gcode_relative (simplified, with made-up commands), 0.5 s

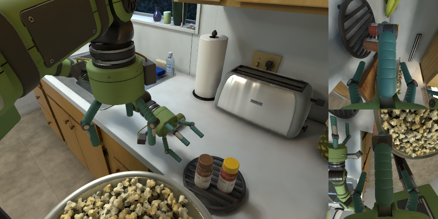R 453 -29 256, 0 0 -100, 0 -100 0, 102. L 604 77 101, 68 -68 -29, 49 12 87, 101. Camera 521 -303 503, 1 82 -57, 100 -2 -1

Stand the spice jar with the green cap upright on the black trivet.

T1 G91 G1 X0.0 Y0.2 Z0.0 A0.0 B0.0 C0.0 S102.0
T2 G91 G1 X3.6 Y69.4 Z-3.1 A29.1 B12.8 C-0.2 S101.4
